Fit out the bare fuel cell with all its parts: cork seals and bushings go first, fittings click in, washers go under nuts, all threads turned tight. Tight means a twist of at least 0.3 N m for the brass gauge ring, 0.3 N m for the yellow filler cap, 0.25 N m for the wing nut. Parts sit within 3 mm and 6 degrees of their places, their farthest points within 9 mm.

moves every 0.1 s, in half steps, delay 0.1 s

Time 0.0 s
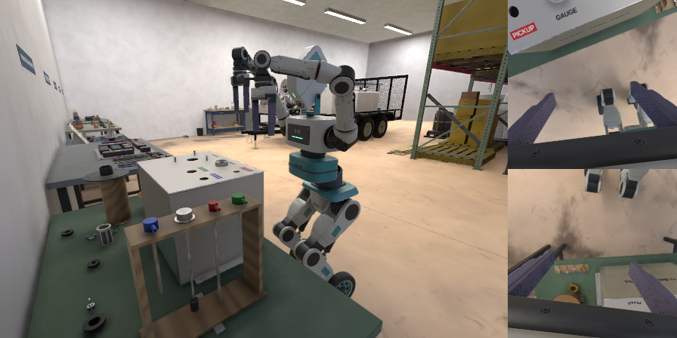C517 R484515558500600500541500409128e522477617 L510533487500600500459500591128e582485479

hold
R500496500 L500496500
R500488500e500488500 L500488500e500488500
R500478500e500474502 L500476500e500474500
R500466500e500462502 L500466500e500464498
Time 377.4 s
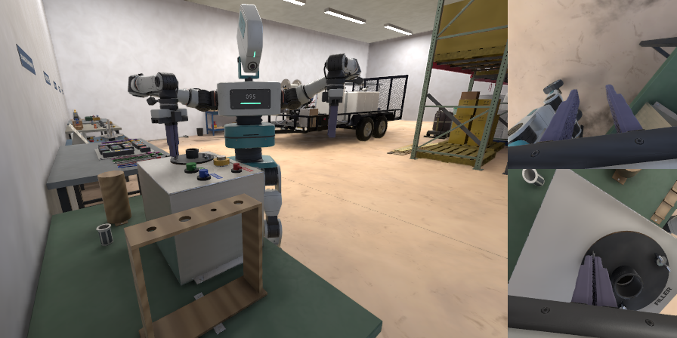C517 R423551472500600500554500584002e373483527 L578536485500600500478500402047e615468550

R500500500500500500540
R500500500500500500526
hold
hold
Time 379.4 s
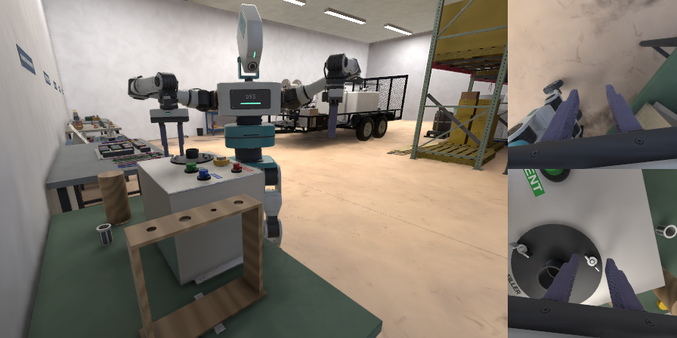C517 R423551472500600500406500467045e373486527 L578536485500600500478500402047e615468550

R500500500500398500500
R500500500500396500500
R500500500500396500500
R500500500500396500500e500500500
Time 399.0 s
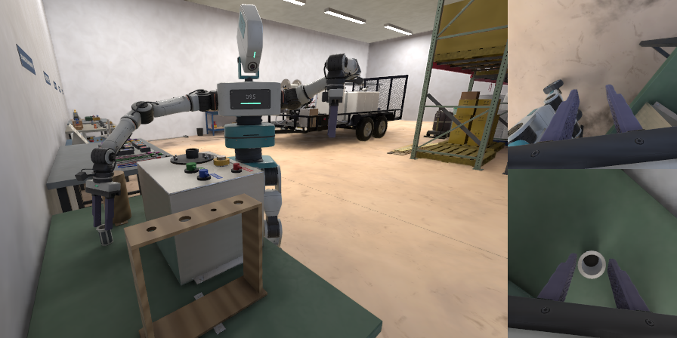C517 R357613446492598481409500540050e375512524 L578536485500600500478500402047e615468550

R500500500500500500497
hold
R500500500500500500497
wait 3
R500482500
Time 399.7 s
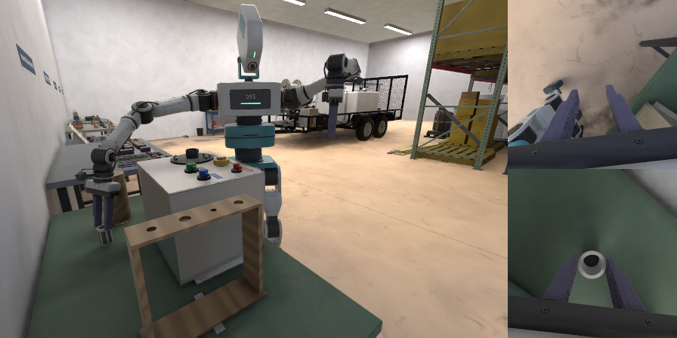C517 R357613446492598481409500540046e375512524 L578536485500600500478500402047e615468550

R502462500
R502444502
R506430501
R512412503e479454526
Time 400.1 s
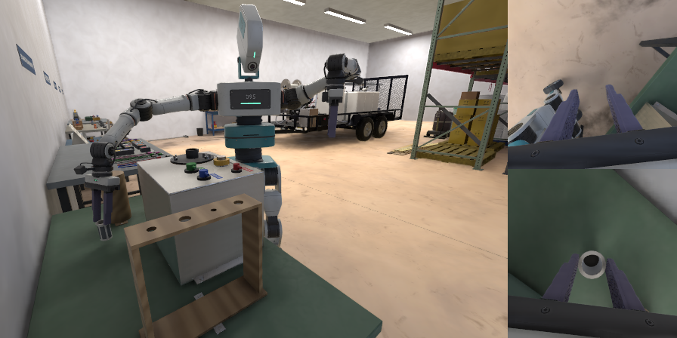C517 R357604446492598481409500540046e371506527 L578536485500600500478500402047e615468550

R521400506
R527396507
R531398507
R535398508
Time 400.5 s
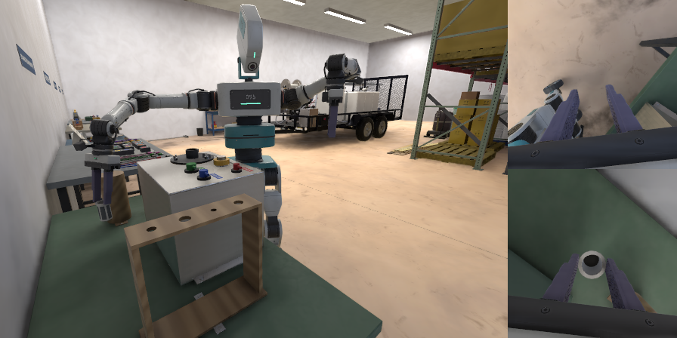C517 R362582447491598481408500540046e367497534 L578536485500600500478500402047e615468550

R537398510
R539400510
R539402510
R544402511e502468504
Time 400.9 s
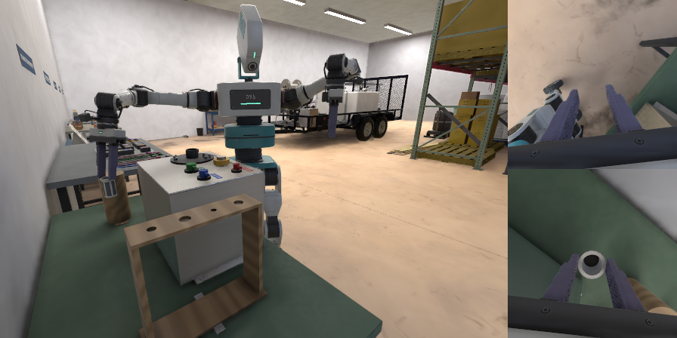C517 R370560449491598481409500540046e365493537 L578536485500600500478500402047e615468550

R550404515
R554408518
R559416524
R570428529
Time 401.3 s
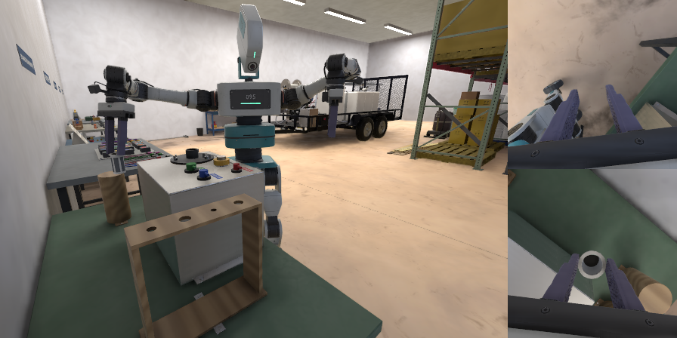C517 R381539453491598481409500540046e366487537 L578536485500600500478500402047e615468550

R580438535
R587452541
R591466544
R594476546
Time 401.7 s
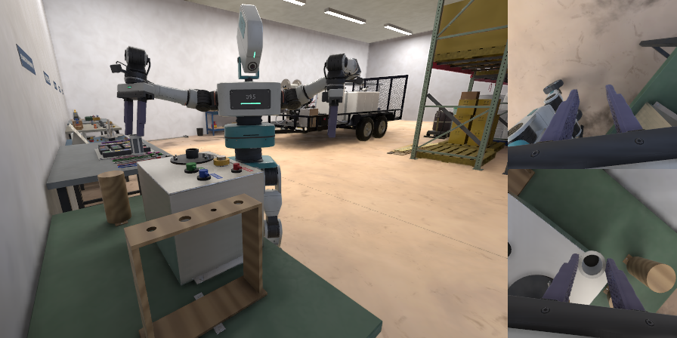C517 R399527461491598481409500540046e368483536 L578536485500600500478500402047e615468550

R596484550e515472488
R596492550e517472486
R596498550
R594506546
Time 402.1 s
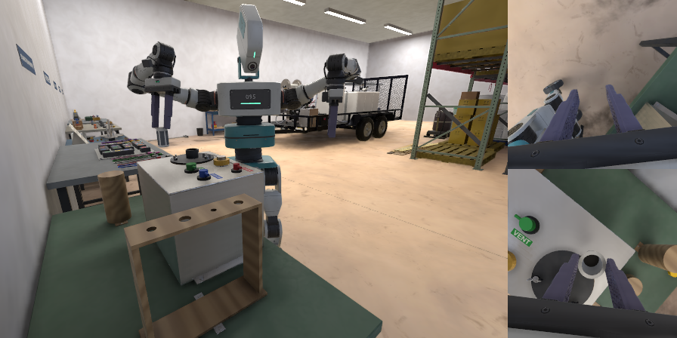C517 R419524472491598480409500541046e371477532 L578536485500600500478500402047e615468550

R585512543
R566514533
R543512521
R521508512
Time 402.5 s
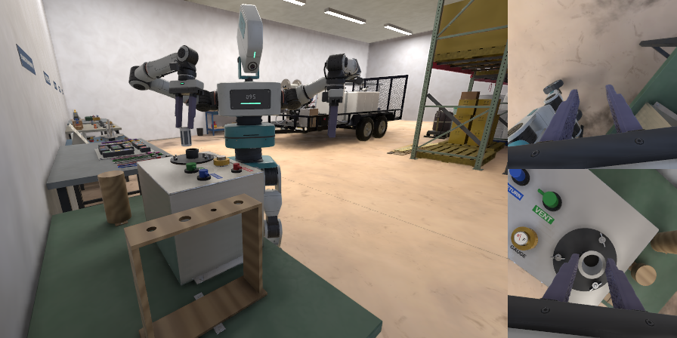C517 R435526481491598481409499540046e376474527 L578536485500600500478500402047e615468550

hold
R500500500
hold
hold
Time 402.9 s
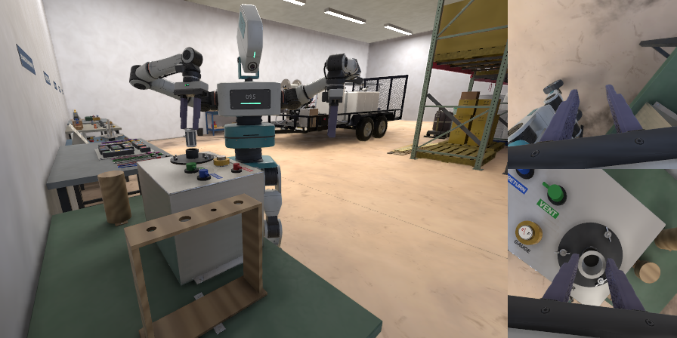C517 R437527482492598481409500540046e376474527 L578536485500600500478500402047e615468550

R500508498
R502516496
R500520498
R500518500
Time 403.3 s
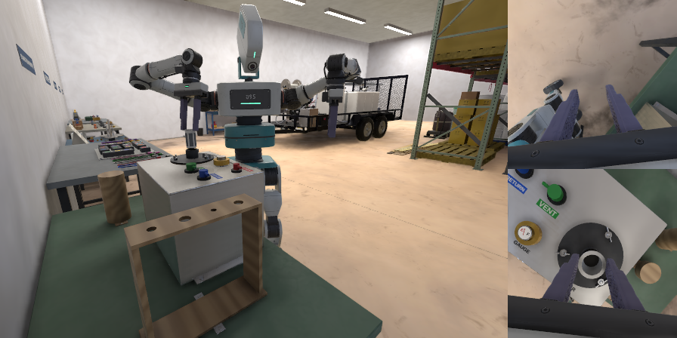C517 R437529481492598481409500540046e376475527 L578536485500600500478500402047e615468550

R500510500
hold
hold
R500516500
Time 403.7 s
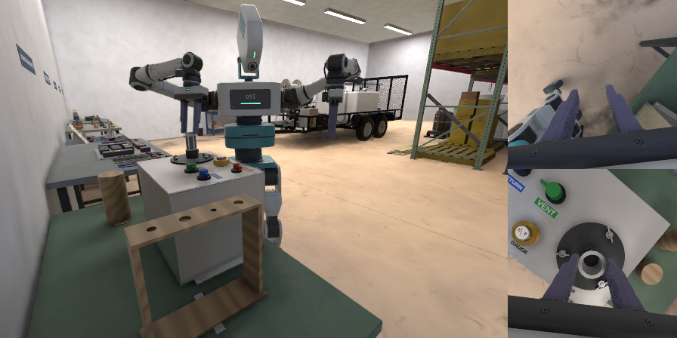C517 R437531481492598481409500540046e376476527 L578536485500600500478500402047e615468550

R500534500
R500548500e496510500
R500550500
R500538500
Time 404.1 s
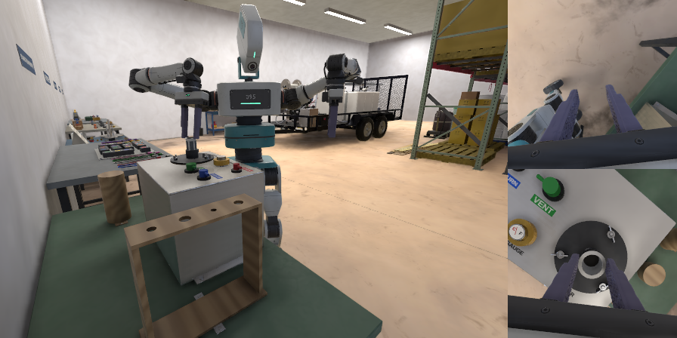C517 R437539481492598481409500540046e375478526 L578536485500600500478500402047e615468550

R500528500
R500522500
R500520500
hold
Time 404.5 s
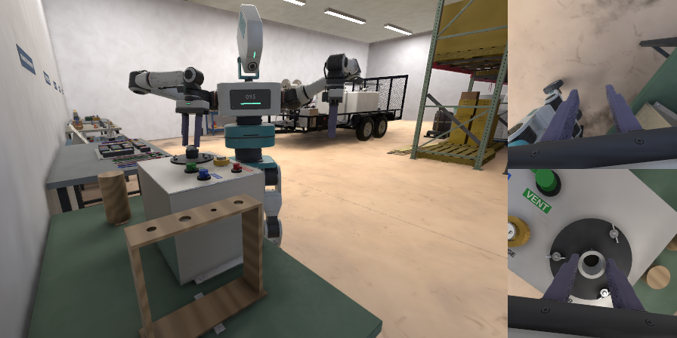C517 R437545481492598481409500540046e375481526 L578536485500600500478500402047e615468550

R500504500
hold
hold
R500498500500500500515
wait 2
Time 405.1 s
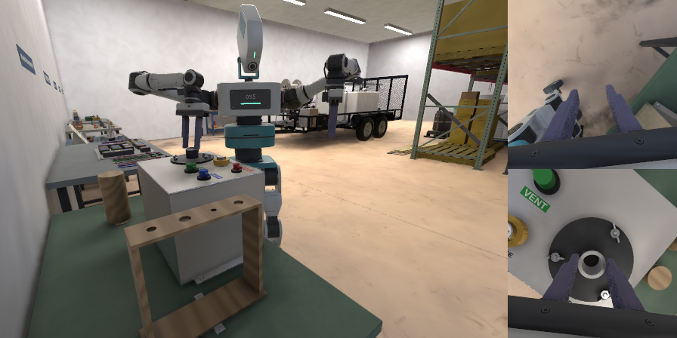C517 R437546481492598481409500540046e375481526 L578536485500600500478500402047e615468550

R500500500
hold
hold
R500484504500498500500
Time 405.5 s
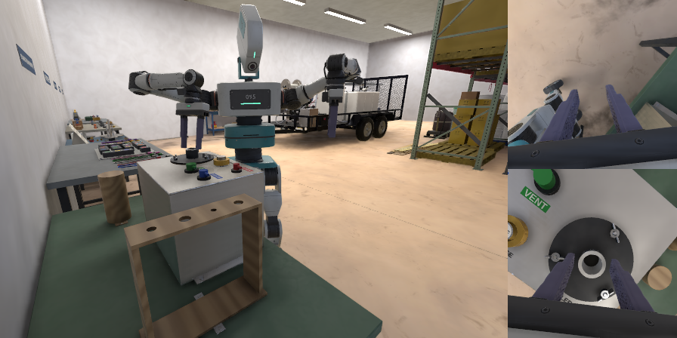C517 R437546481492598481409500540061e375481526 L578536485500600500478500402047e615468550

R495468509500496500513
R474462519500486500500
R447468528498476500500
R431472532496468498500
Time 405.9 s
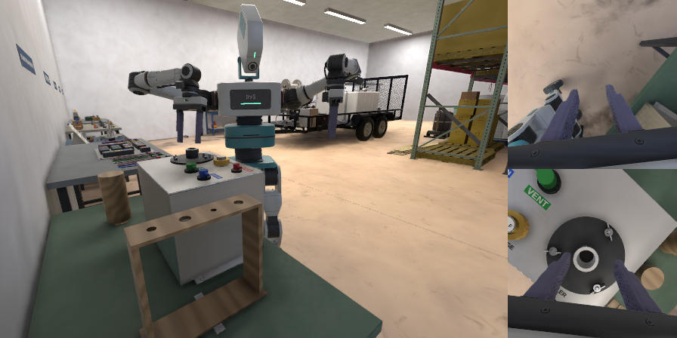C517 R431539485494598479405500531074e369482533 L578536485500600500478500402047e615468550

R423478533498464500500
R415486534500464502500
R411492532502464504500
R405498533505464506500
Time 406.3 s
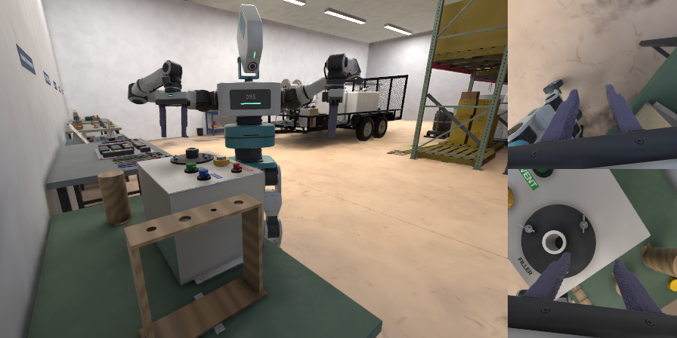C517 R413535492500597478400500504074e359494553 L578536485500600500478500402047e615468550

R399506531509466505500
R397514530513468507500
R396520528515468508500
R396524524517470508500e501528530
